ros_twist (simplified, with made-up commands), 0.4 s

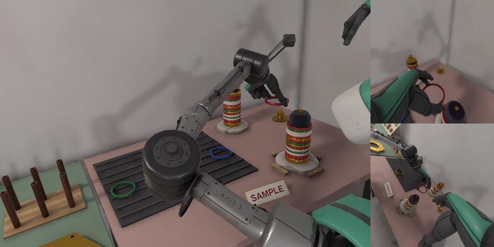R 420 -198 365, 0 -1 -100, 87 50 -1, 96, tips 15 -12 123, 21 106 124, 4 106 125, -13 107 122, -28 104 102. L 578 -47 208, -10 -56 -82, -96 28 -8, 65, tips 19 -14 126, 23 -97 125, 2 -90 125, -10 -40 66, -21 -39 59. Base. Camera -43 504 507, 84 -35 -41, -41 -91 -9

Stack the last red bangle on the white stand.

right_twist: {linear: {x: 0.000, y: 0.000, z: 0.000}, angular: {x: 0.00, y: 0.00, z: 0.00}}
right_gripper: {position: 0.096}
right_thumb: {thumb_x: 0.000, thumb_y: 0.000, thumb_z: 0.000}
right_index: {index_x: 0.000, index_y: 0.000, index_z: 0.000}
right_middle: {middle_x: 0.000, middle_y: 0.000, middle_z: 0.000}
right_ring: {ring_x: 0.000, ring_y: 0.000, ring_z: 0.000}
right_little: {little_x: 0.000, little_y: 0.000, little_z: 0.000}
left_twist: {linear: {x: -0.129, y: -0.071, z: 0.003}, angular: {x: 0.01, y: 0.01, z: -0.16}}
left_gripper: {position: 0.050}
left_thumb: {thumb_x: 0.000, thumb_y: 0.000, thumb_z: 0.000}
left_index: {index_x: 0.000, index_y: 0.000, index_z: 0.000}
left_middle: {middle_x: 0.000, middle_y: 0.000, middle_z: 0.000}
left_ring: {ring_x: 0.000, ring_y: 0.000, ring_z: 0.000}
left_little: {little_x: 0.000, little_y: 0.000, little_z: 0.000}
cmd_vel: {linear: {x: 0.000, y: 0.000}, angular: {z: 0.000}}
